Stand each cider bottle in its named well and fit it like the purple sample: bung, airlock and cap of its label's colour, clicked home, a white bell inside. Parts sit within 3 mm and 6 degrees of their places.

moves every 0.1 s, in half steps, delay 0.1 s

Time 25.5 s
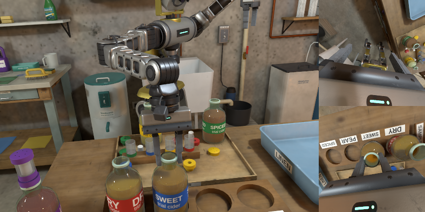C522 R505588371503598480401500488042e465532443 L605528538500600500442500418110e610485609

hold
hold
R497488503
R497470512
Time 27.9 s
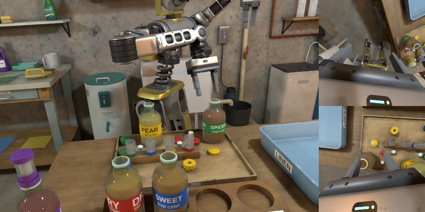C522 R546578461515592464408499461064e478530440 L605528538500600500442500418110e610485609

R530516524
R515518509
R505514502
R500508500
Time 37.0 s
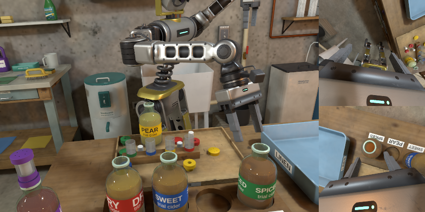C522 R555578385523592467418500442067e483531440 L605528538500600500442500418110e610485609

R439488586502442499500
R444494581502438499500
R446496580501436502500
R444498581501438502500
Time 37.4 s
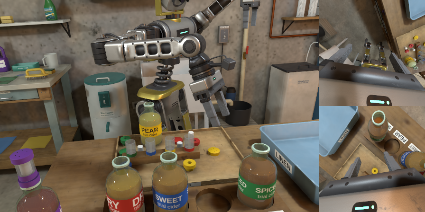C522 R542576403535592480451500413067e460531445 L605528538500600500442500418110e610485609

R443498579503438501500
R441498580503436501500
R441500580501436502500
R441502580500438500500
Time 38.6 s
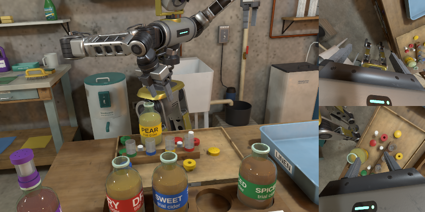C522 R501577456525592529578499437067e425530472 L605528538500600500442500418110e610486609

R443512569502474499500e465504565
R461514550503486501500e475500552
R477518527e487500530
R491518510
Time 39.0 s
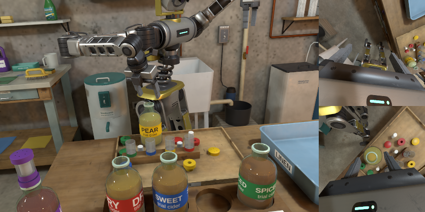C522 R490580469519592534588500452067e418531486 L605528538500600500442500418110e610486609

R497514503500500500500
R500506500
hold
hold
hold
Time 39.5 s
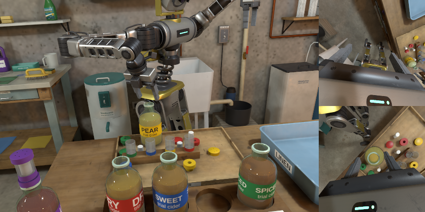C522 R489582470519592534588500452067e417531488 L605528538500600500442500418110e610486609

hold
R499502498
hold
R501502497
hold
R500500500
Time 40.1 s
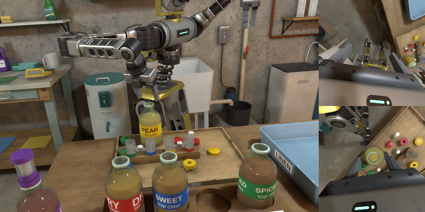C522 R489583469519592534588500452067e417531488 L605528538500600500442500418110e610486609

hold
R500504500
R501522497
R500538496
R500540496
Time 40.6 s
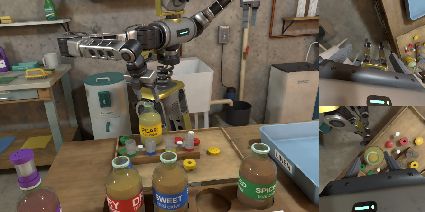C522 R489585469519592534588500452067e417531488 L605528538500600500442500418110e610486609

R499532498
R500518500
R500508500
hold
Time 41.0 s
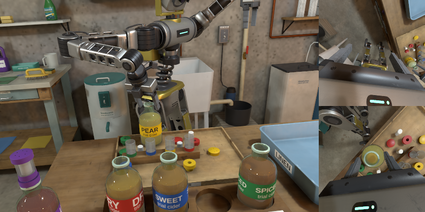C522 R489592469519592534588500452067e418530486 L605528538500600500442500418110e610486609

hold
R500498500500500500460
R500498500500500500460
R500500500500500500479
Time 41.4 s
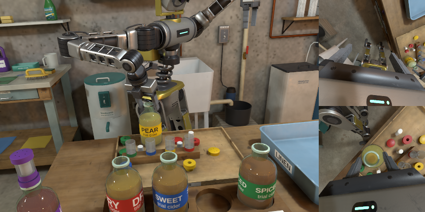C522 R489592469519592534588500452046e418530486 L605528538500600500442500418110e610486609

hold
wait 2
R503480501e499508503
R504456500500502500500
R511430495500506500500
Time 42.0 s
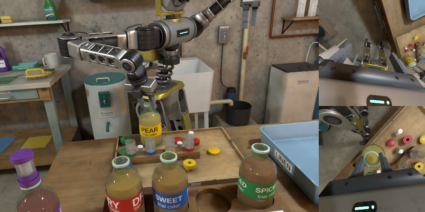C522 R489591469519592534588500452040e418531487 L605528538500600500442500418110e610486609

R519408488500514500500
R533408470499524498500
R543422457499532498500e517504458
R544440450501536497500e523504453
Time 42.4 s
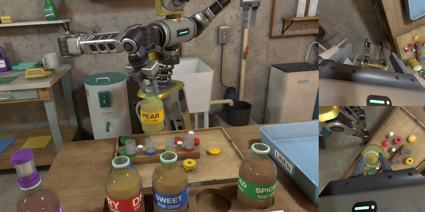C522 R494574465521592531582501443040e419530483 L605528538500600500442500418110e610485609

R544454446501536497500
R543468444499536498500
R543476440499536498500
R542482436499538498500
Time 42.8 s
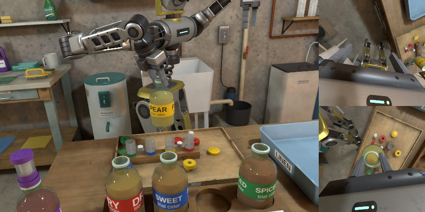C522 R504564454530592525563500422040e425530473 L605528538500600500442500418110e610485609

R539486435500538500500
R537490436500536500500
R537492434499536498500
R534494433499536498500
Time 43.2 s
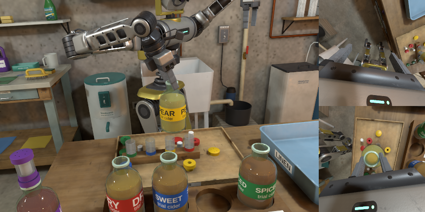C522 R513562439535592515539500408040e432528464 L605528538500600500442500418110e610485609

R533496431499536498500
R530500430500538500500
R529500431500538500500
R529502431499536498500
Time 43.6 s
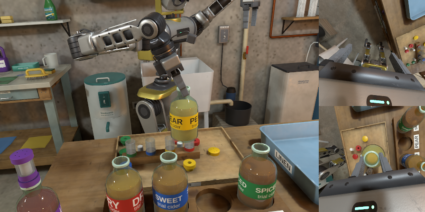C522 R520563424538592504511500401040e439528457 L605528538500600500442500418110e610485609

R526504430497536499500
R524504430497536499500
R522504431499536498500
R520506430499538498500
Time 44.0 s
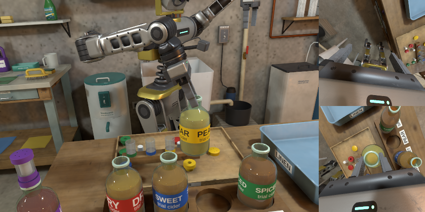C522 R527566408538592493483500402040e447529451 L605528538500600500442500418110e610485609

R518508427500538500500
R518512420500536500500
R519514413497532499500
R513518416497524499500
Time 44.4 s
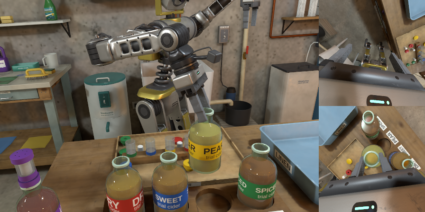C522 R532570391535592483455500411040e458531446 L605528538500600500442500418110e610485609

R507520425499516498500e553502481
R500520450500508500500
R497516473
R496514491498500501500
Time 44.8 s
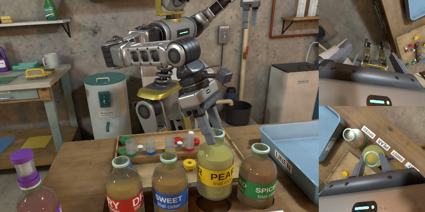C522 R534576375532592478443500418040e470533442 L605528537500600500442500418110e610486609

R496508500
R497500503
R499494503499500498500
hold
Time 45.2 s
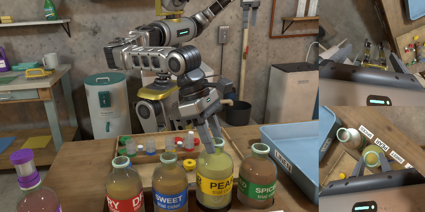C522 R533580373532592478443500418040e471534442 L605528537500600500442500418110e610485609

hold
R499492503
hold
R499490503
hold
R499490503
hold
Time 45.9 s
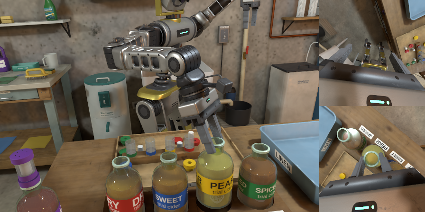C522 R533580373532592478443500418040e470534442 L605528537500600500442500418110e610485609

hold
R499500503
R497506503
R497510503
R499508503
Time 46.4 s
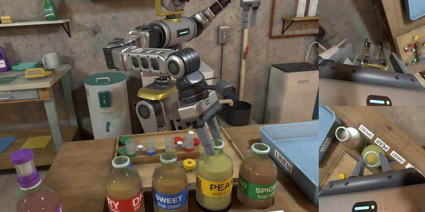C522 R533582374532592478443500418040e470534442 L605528537500600500442500418110e610485609

R499512503
R499514503
R499512503
R499506503
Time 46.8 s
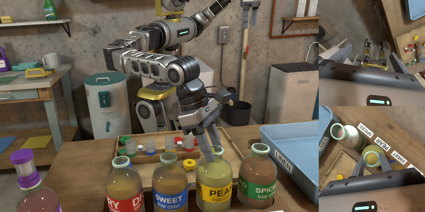C522 R533587374532592478443500418040e470535442 L605528537500600500442500418110e610485609

R501500502
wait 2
R498494501500500500500
hold
R500500500500500500524
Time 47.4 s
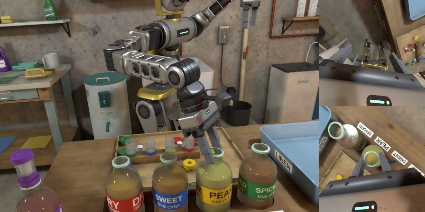C522 R533588374532592478443500418040e470536442 L605528538500600500442500418110e610485609

hold
hold
R498504501
R498500501
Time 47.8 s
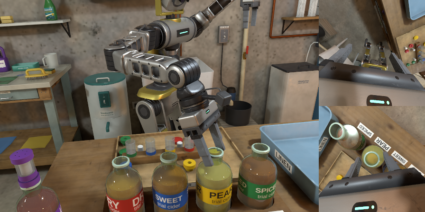C522 R533587374532592478443500418064e470536442 L605528538500600500442500418110e610485609

R499480503
R499460503
R500450511
R500450524501502502494
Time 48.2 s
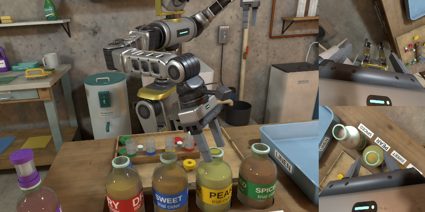C522 R533583374532592478443500418064e470535442 L605528538500600500442500418110e610485609

R500464550501506502500
R501480576503510501500
R500496594503516503500
R498508601504520505500
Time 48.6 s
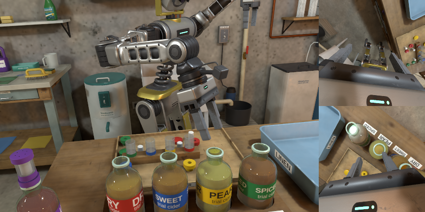C522 R533575385530593477440500420058e462532444 L605528538500600500442500418110e610485609

R499518603507524506500
R499524603507526506500
R498530601507524506500
R498532601508524503500
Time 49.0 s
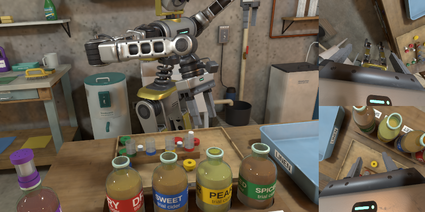C522 R533578407522594475427499432058e454532448 L605528538500600500442500418110e610485609

R499538598508526503500
R499542597507526506500
R500548594509526505500
R500552590508526503500
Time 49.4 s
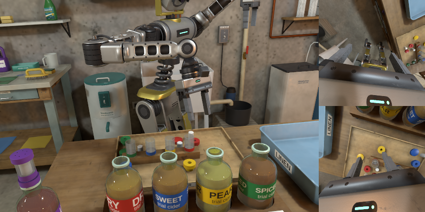C522 R532586429514596476415499447058e452532448 L605528538500600500442500418110e610485609

R499562583507524501500
R501570576507524501500e531514486
R500578561507520501500
R500580546505516502500
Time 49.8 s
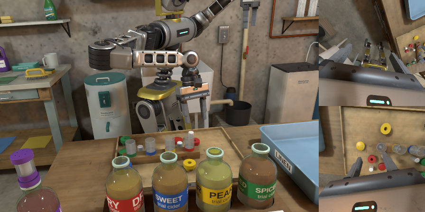C522 R532600448508597479407500464058e457535446 L605528538500600500442500418110e610485609

R498572529503510501500
R499556513502504499500
R500540504
R500526500
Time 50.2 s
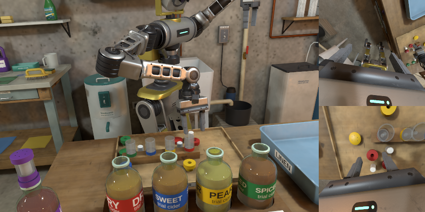C522 R531615455506598480404500472058e462540445 L605528538500600500442500418110e610485609

R500514500
hold
hold
hold
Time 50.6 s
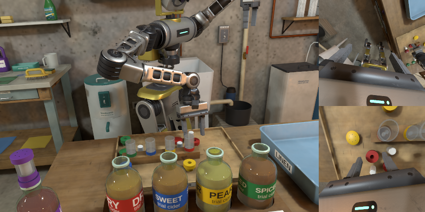C522 R532619455506598481404500472058e463542444 L605528538500600500442500418110e610485609

hold
hold
R501502497
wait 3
R500516500
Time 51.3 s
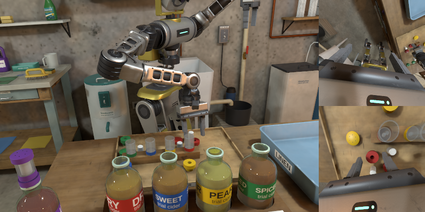C522 R532619454506598481404500472058e463542444 L605528538500600500442500418110e610485609

R500530500501502502500
R500530500
R502522499
R501514502
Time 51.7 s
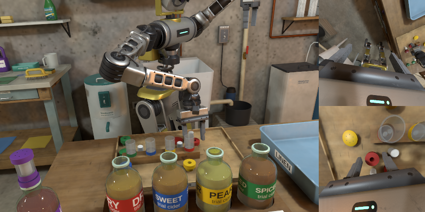C522 R532625454505598481404500473058e465544444 L605528538500600500442500418110e610485609

R500506500
R500502500
hold
hold
R500500500500500500466
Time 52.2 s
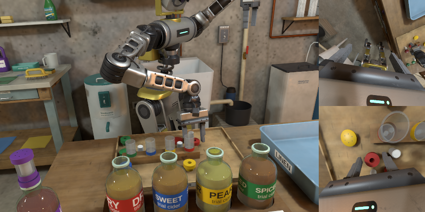C522 R532626454505598481404500473058e466545444 L605528538500600500442500418110e610485609

hold
hold
hold
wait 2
R500476500
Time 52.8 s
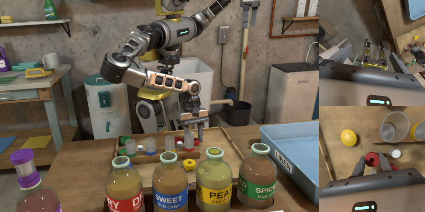C522 R532626455505598481404500473040e466545444 L605528538500600500442500418110e610485609

R499452498
R493428490
R487412480500502500500
R477406467500506500500
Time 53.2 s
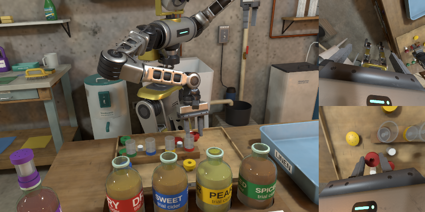C522 R531616454505598481404500473040e462541445 L605528538500600500442500418110e610485609

R469410455500508500500
R461422441500510500500
R455432432500512500500
R450440426500512500500
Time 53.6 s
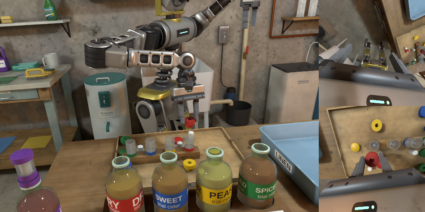C522 R525597444505598481402500478040e451533449 L605528538500600500442500418110e610485609

R448448420498510501500
R446454417498510501500
R443460416501512502500
R443466414500512500500e484500509
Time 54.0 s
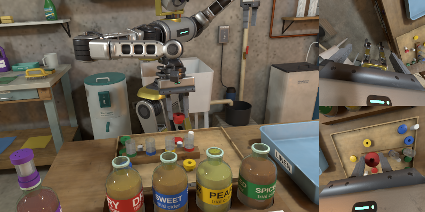C522 R513585426503598480401500487040e442529455 L605528538500600500442500418110e610485609

R444470411498512501500e490504507
R442474412498510501500e498502501
R442478412498510501500
R441480410498512501500
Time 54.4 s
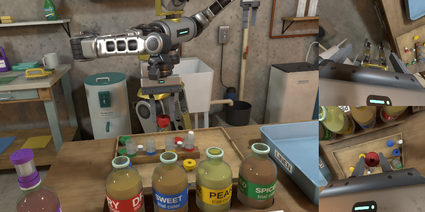C522 R501578407501598480400500495040e440529457 L605528538500600500442500418110e610485609

R441482410500512500500
R441484410500510500500
R444488411498508501500
R449492418496506502500
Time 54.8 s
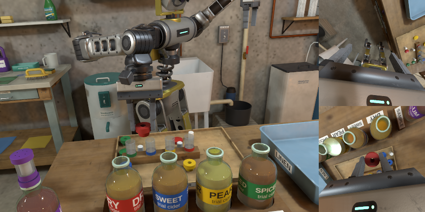C522 R488573387500598481400501504040e444529454 L605528538500600500442500418110e610485609

R455496428498504501500
R465504445
R477510462
R489512479
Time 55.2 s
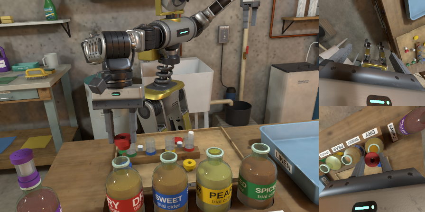C522 R478573371500598481400501507040e452530448 L605528538500600500442500418110e610485609

R497514493
R502510499
R500504500
R500502500
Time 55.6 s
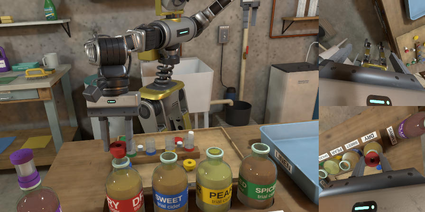C522 R476575368499598480400500507040e454531447 L605528538500600500442500418110e610485609

hold
hold
hold
R500508500
R499516498501502502500
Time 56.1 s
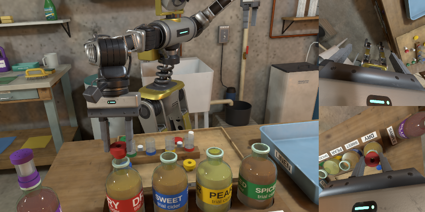C522 R476576368499598480400500507040e454531447 L605528538500600500442500418110e610485609

R499520498
R501520497
R500520500
R500524500
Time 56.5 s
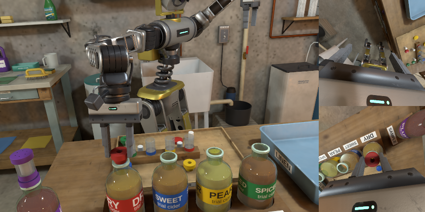C522 R476580368498598481400499508040e455532447 L605528538500600500442500418110e610485609

R500530500
R500534500504498500500
R500542500507498501500
R500548500510500502500
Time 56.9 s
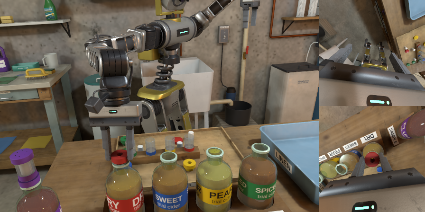C522 R476581368499598479400501507040e454532447 L605528539500600500442500418110e610485609

R498544501
hold
hold
hold
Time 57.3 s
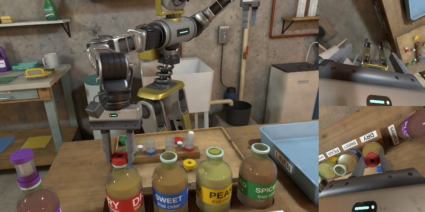C522 R476583368499598481400500507040e456532447 L605528539500600500442500418110e610485609

R499526498503500501500
R500516500
R500506500500500500500
R500498500500500500517
R500496500
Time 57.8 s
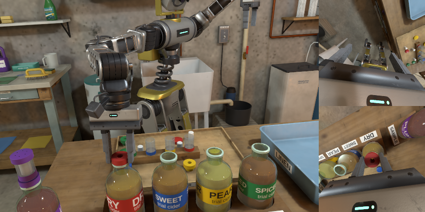C522 R476583368499598481400500507040e455532447 L605528538500600500442500418110e610485609

hold
hold
R500496500
R500480504
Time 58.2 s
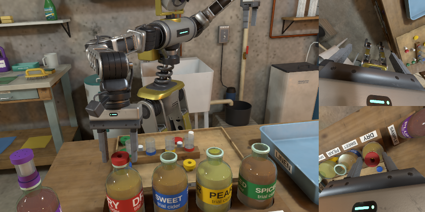C522 R476583368499598481400500507057e455532447 L605528538500600500442500418110e610485609

R499466513
R506470534498496501500
R517484558498492501500
R531504576498486501500
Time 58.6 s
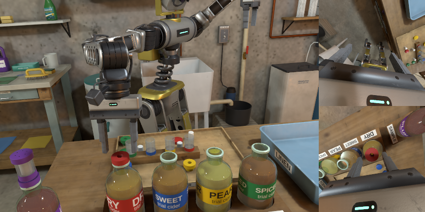C522 R477577372499598480400500506057e450531449 L605528538500600500442500418110e610485609

R544520586497480499500e444490537
R556532587497476499500e457496532
R560540583497474499500
R563544575497474499500
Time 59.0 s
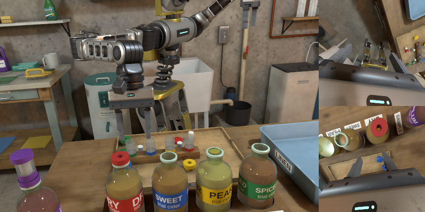C522 R486580390502597478400500492057e439529458 L605528538500600500442500418110e610485609

R565548570497474499500
R570552565497474499500
R572556560497474497500
R573560553497472497500
